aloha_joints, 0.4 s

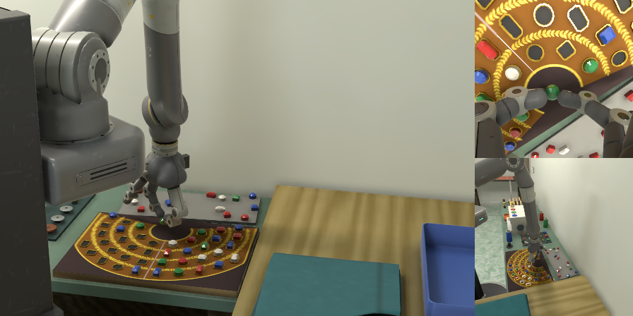R joints -29 57 2 115 9 6 -66, 441 240 59, 1 6 -100, 10 99 6, 12, tips 0 -21 158, 30 118 163, 0 15 160, -30 118 162. Torso joints 899. Base. Camera -590 -1088 892, 64 67 -37, 73 -68 2
[-0.504, 1.003, 0.033, 2.006, 0.160, 0.108, -1.159, 0.08, 0.000, -0.021, 0.158, 0.030, 0.118, 0.163, 0.000, 0.015, 0.160, -0.030, 0.118, 0.162, 0.899, 0.000, 0.000, 0.000]

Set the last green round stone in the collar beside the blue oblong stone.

[-0.506, 0.954, 0.082, 2.275, 0.221, -0.142, -1.063, 0.06, 0.000, -0.019, 0.157, 0.030, 0.118, 0.163, 0.000, 0.013, 0.159, -0.030, 0.118, 0.162, 0.899, 0.000, 0.000, 0.000]
